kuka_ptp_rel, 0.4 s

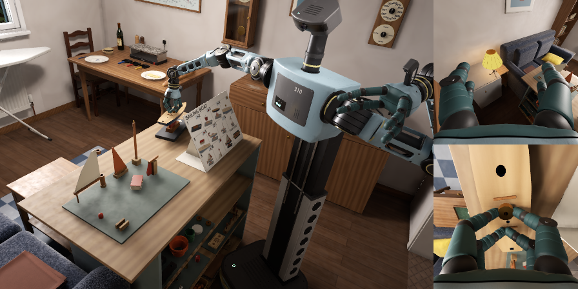R joints 9 88 -43 53 -63 61 12, 303 -698 140, 9 6 -99, -55 84 0, 17, tips 18 -16 130, 19 17 130, -19 4 126, -19 -6 126. L joints 116 127 -51 134 -65 72 -79, 306 406 646, 94 -10 -33, -9 -100 2, 112, tips 19 66 131, 19 -66 131, -19 -66 131, -19 66 131. Torso joints 928. Base. Camera 900 751 924, -45 -71 -54, -87 49 8

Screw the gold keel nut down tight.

R: PTP_REL {A1 0.11, A2 -0.08, A3 -0.01, A4 -0.08, A5 -0.32, A6 -0.63, A7 7.57}
R: GRIP(2.8)
R: SET_thumb({thumb_x 0.3, thumb_y -1.0, thumb_z 0.9})
